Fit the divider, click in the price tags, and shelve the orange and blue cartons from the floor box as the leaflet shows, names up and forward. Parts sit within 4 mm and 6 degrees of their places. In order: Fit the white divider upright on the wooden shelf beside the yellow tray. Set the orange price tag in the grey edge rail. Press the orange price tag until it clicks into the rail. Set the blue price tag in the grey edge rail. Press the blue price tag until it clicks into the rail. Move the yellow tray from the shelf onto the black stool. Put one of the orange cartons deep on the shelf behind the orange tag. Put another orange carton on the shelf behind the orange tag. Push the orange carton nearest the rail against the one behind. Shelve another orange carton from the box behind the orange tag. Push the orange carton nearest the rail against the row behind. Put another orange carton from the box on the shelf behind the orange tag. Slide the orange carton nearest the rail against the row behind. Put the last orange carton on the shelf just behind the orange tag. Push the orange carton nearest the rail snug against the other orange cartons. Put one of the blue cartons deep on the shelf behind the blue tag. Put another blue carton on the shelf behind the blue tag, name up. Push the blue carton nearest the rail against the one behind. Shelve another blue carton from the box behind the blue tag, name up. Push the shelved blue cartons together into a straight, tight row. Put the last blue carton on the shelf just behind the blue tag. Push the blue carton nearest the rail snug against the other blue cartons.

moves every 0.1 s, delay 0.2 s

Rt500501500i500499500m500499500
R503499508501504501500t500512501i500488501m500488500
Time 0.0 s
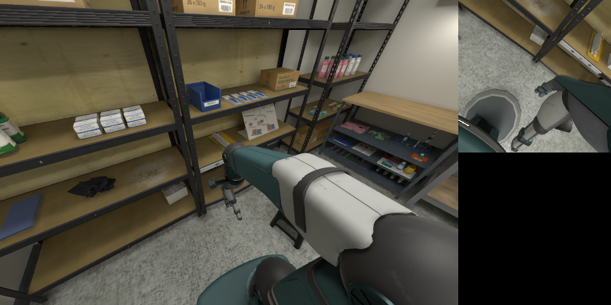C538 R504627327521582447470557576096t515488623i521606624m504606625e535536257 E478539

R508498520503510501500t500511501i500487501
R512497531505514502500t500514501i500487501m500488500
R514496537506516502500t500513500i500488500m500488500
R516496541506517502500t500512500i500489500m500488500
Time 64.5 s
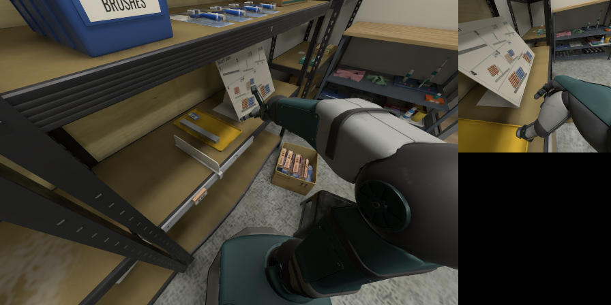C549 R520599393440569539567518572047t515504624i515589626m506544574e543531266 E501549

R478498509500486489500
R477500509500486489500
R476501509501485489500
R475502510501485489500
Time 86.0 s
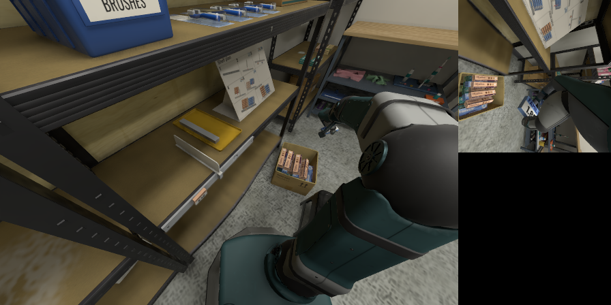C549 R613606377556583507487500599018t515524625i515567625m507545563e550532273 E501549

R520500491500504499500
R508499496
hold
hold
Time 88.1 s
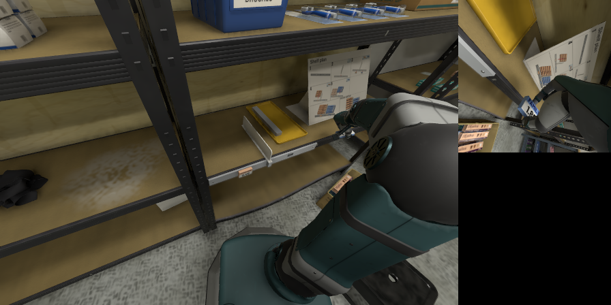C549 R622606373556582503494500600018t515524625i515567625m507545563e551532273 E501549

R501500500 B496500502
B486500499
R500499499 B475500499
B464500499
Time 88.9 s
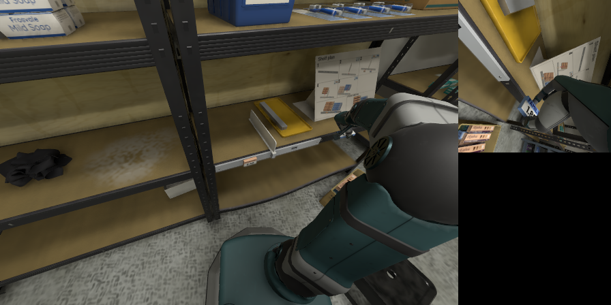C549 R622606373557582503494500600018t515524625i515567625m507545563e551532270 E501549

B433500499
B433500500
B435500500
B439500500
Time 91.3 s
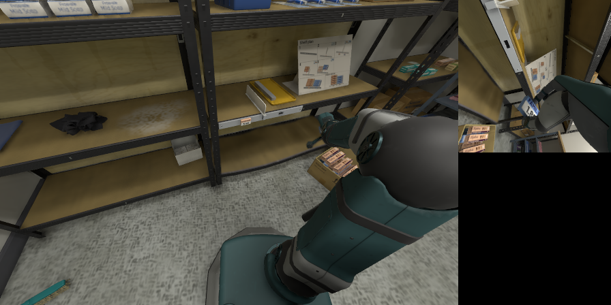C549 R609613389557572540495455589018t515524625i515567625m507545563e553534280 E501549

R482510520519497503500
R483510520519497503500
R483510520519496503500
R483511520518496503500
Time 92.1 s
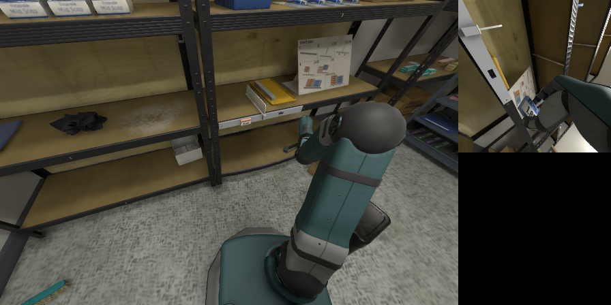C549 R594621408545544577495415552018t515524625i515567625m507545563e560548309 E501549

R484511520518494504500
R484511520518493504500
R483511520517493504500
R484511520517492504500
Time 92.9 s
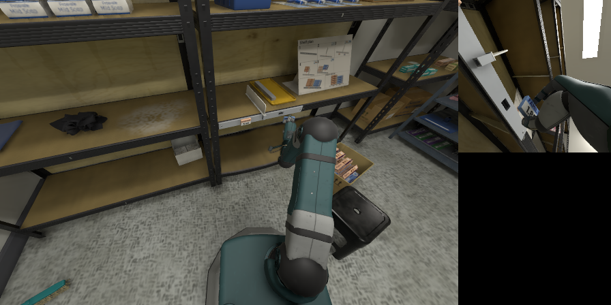C549 R580629426524502597501400502018t515524625i515567625m507545563e561577334 E501549

R499499500501500500500
R500500500
hold
hold
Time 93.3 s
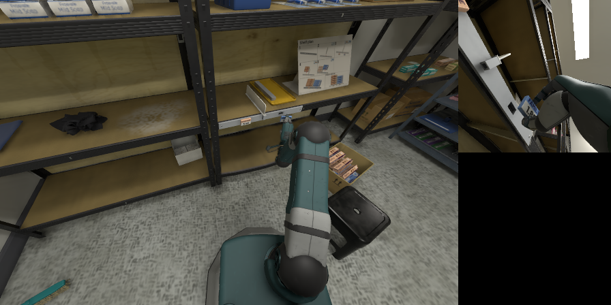C549 R579629427522500597501400499018t515524625i515567625m507545563e561579335 E501549

hold
R496499510501497503500
R493499520502494505500
R492500522501494505500
R494499517501496503500
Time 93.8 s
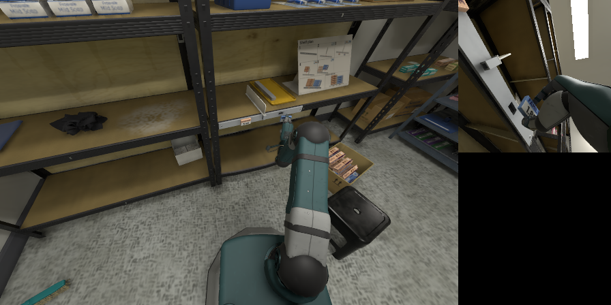C549 R578629430519499598504400498018t515524625i515567625m507545563e560581336 E501549

R495499513
R497500509500499501500
R498500505
hold
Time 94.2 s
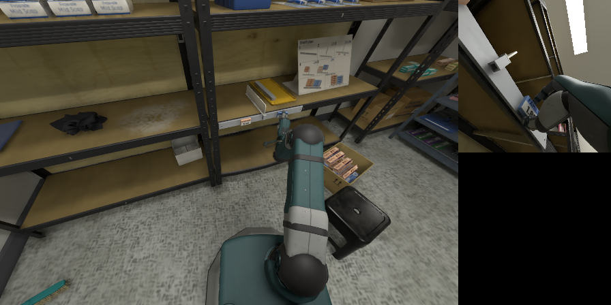C549 R576629437515498599508400497017t514524625i515567625m507545563e559584338 E501549

R499500502500500500500
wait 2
R500500501t503509498i501492498
Rt501503500i500497500
Rt500499500i500501500
Rt500496500i500503500
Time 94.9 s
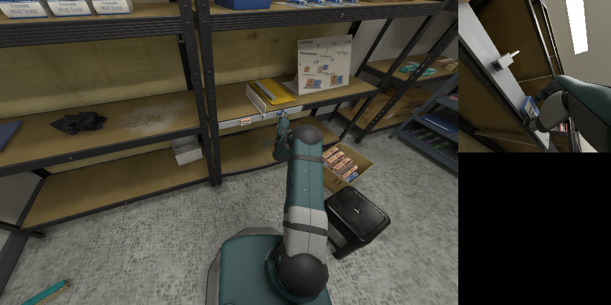C549 R575629437514499599508400497018t512524624i514569626m507545563e559584338 E501549

Rt500495500i500505500
Rt502491500i501509500m500499505
Rt503495500i501507500m500498507
Ri500503500m500498508
Rm500500506
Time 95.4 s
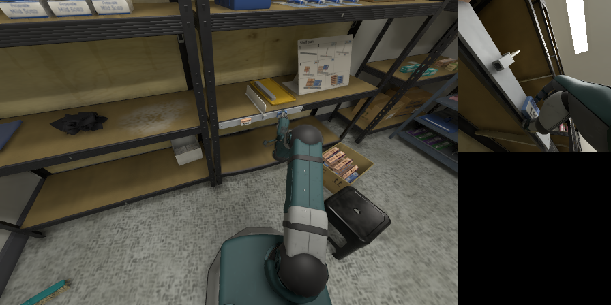C549 R575629438514498599508400497028t513517624i515576626m507544566e559584338 E501549

hold
Rm500501502
R500500499
R501500498m500500501
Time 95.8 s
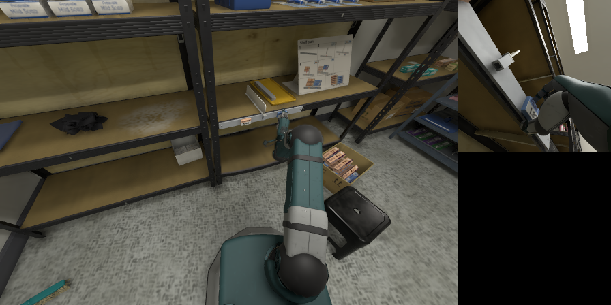C549 R575629437514498599508400497030t515516624i515577626m507543573e559584338 E501549

R503500492500501500500
R504502486
R504511488500501500500
R502519494
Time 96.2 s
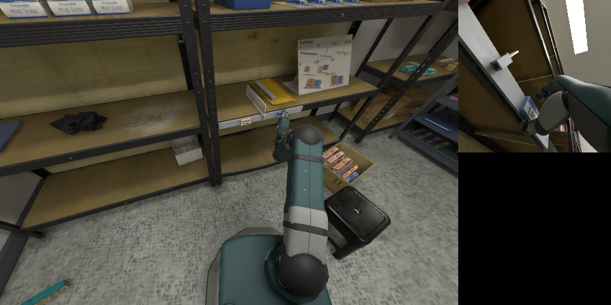C549 R576629435515498599508400497030t515516624i515577626m507544574e560582337 E501549

R500519500
R499514504
R498508507
R497503509500499500500
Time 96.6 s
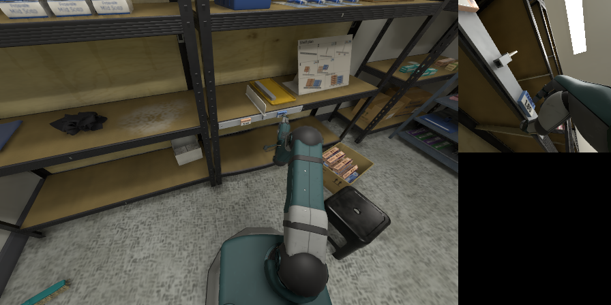C549 R576636433515498599508400497030t515516624i515577626m507543574e560588339 E501549

R496500511i501499500
R496500513499499500500
R496500516i502499500
R495500518497499500500i503499501
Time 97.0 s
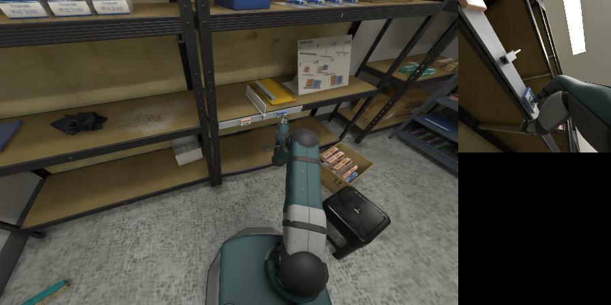C548 R576637435514497599508400495030t515516624i513578625m507543574e560590341 E501549

R494500518i503499501
hold
R493500518
Ri504499502
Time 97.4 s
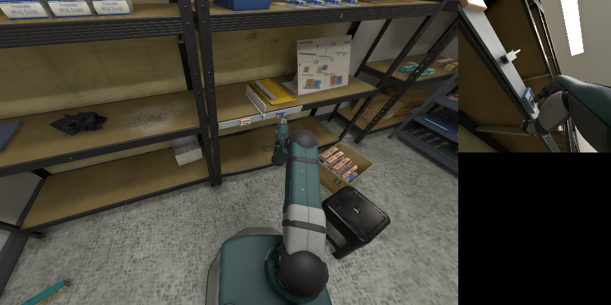C548 R576636436514494599508401493030t515516624i514578624m507544574e560592341 E501549

R494500515i504499503
R498500504495500500500
R504499491494502500500t500501500i503499502
R512497479494503501500t501506499i501495499m500500499
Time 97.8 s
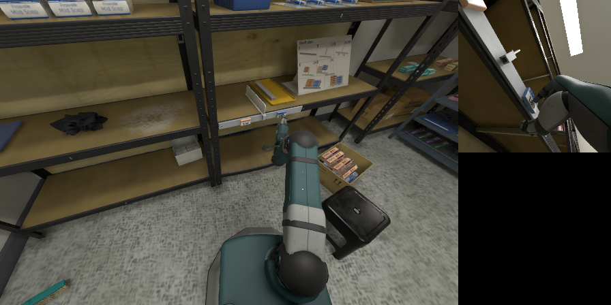C548 R576637435514494599508401493030t515516624i514578625m507543574e560591341 E501549

R522494469494504503500t501501500i499499499m499500500
R534490472493504506500
R543486478491505509500i499502500m500500501
R547484483490505511500t500499500
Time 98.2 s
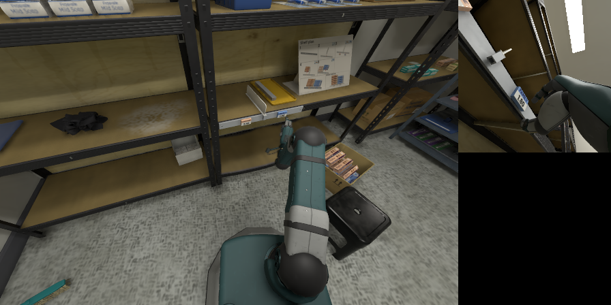C549 R586635424519504598513401501027t515518624i516575625m506543574e565581335 E501549

R548483485490505511500
R549483485491505512500
R549484485492506513500
R549484485492506513500
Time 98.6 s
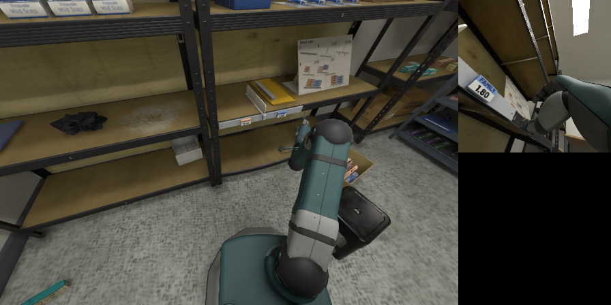C549 R604629418524519595528405512028t515517624i515576625m506543574e571567324 E501549

R549483485492506513500
R549483484493507513500
R549484483493507513500
R549484481494508514500
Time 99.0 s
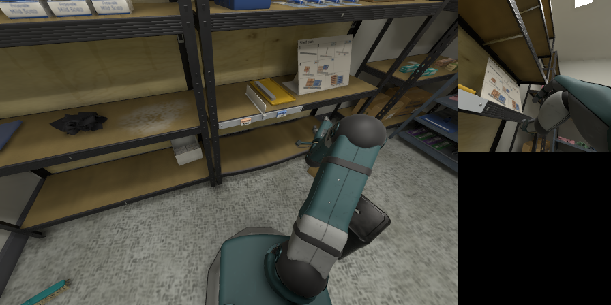C549 R626622411526536589549415520028t515517624i515576625m506543574e575556313 E501549

R549483479494508514500
R548484477495508514500
R546484475495509515500
R545484472496509515500
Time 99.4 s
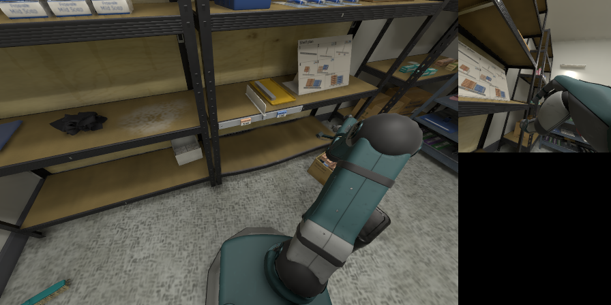C549 R644616404527548584566427520028t515517624i515576625m506543574e576550302 E501549

R543484470496509514500
R542485468496510514500
R541484467497510514500
R541485466498510514500
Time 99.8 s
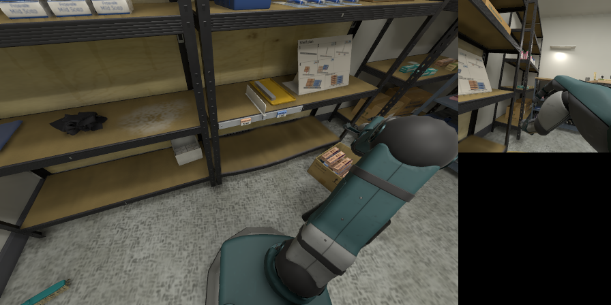C549 R662610392526558577582445514028t515517624i515576625m506543574e577545294 E501549

R540486465498511514500
R540486464498511515500
R540485464498511514500
R540485465499511514500
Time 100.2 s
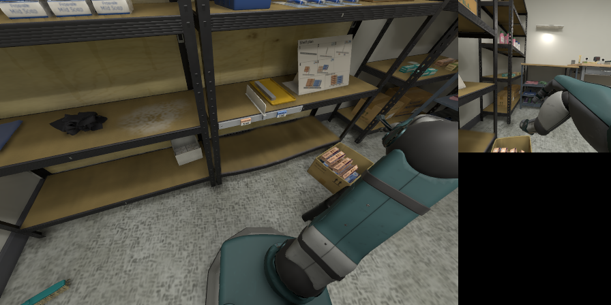C549 R679604378524566572593464502028t515517624i515576625m506543574e579544288 E501549

R539486465499512514500
R539486465499512514500
R538487466500511513500
R532488470500510511500
